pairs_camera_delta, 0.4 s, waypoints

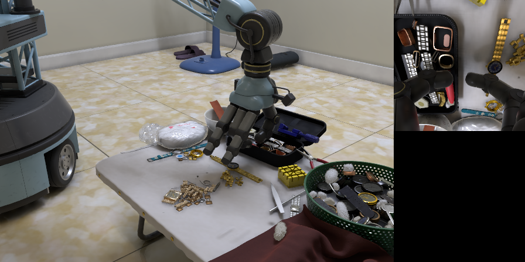R 139 32 988, 1 92 40, -76 26 -60, 18, tips 0 -22 158, 30 122 159, 0 20 160, -30 123 159. Camera 723, -1 -91 -41

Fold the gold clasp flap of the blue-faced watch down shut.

position x=+1 y=+8 z=+3 rotation rx=+0.1 ry=+0.1 rz=-0.4 grip=+1 thumb thumb_x=+0 thumb_y=-1 thumb_z=+0 index index_x=+0 index_y=+3 index_z=-3 middle middle_x=+0 middle_y=+0 middle_z=+0 ring ring_x=+0 ring_y=+3 ring_z=-2
